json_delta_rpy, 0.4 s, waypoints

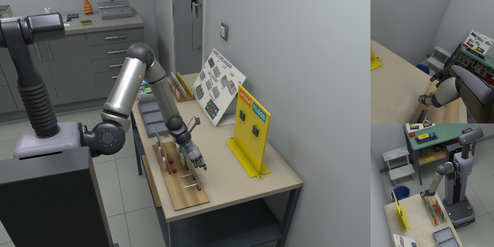R 130 -491 939, 2 -42 -91, -100 -5 0, 26, tips 12 13 105, 12 66 105, 5 37 62, -9 34 55. Base. Camera -706 -210 1744, 80 -20 -57, -26 -97 -1

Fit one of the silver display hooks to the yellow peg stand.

{"arm": {"position": {"x": -28.9, "y": 31.5, "z": -43.8}, "rotation": {"roll": 0.3, "pitch": 0.1, "yaw": -0.2}, "grip": 0.31, "thumb": {"thumb_x": 0.1, "thumb_y": -0.3, "thumb_z": -0.7}, "index": {"index_x": -0.2, "index_y": 0.1, "index_z": 0.6}, "middle": {"middle_x": 0.0, "middle_y": 0.0, "middle_z": 0.1}, "ring": {"ring_x": 0.0, "ring_y": 0.0, "ring_z": 0.1}}, "base": {"forward": 0.0, "left": -0.1, "turn_left": 0.0}}
